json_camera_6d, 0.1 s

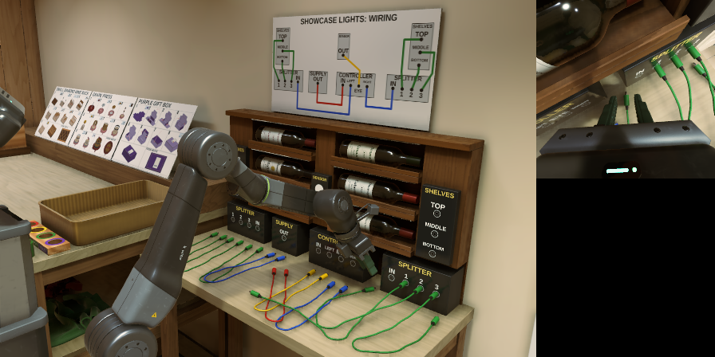R 271 240 1271, 48 78 41, 37 24 -90, 30. Base. Camera 1414, 1 -97 -26
{"arm": {"position": [0.271, 0.240, 1.271], "rotation": [0.797, -0.579, 0.170, 0.369, 0.245, -0.897], "gripper": 0.030}, "base": [0.000, 0.000, 0.000]}

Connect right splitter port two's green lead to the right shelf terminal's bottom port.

{"arm": {"position": [0.271, 0.251, 1.274], "rotation": [0.801, -0.576, 0.164, 0.361, 0.246, -0.900], "gripper": 0.030}, "base": [0.000, 0.000, 0.000]}
